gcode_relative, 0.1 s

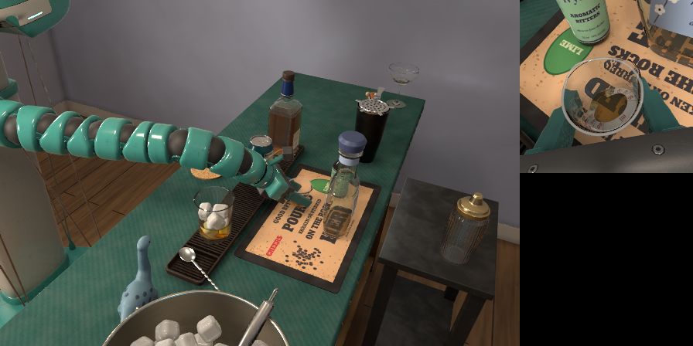R 933 98 30, 57 55 -62, 69 -72 0, 57. Camera 1197 -767 722, -33 75 -58, 90 42 4

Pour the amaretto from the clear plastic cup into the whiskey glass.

G91 G1 X-0.5 Y-0.3 Z3.9 A0.0 B0.0 C0.0 S51.8
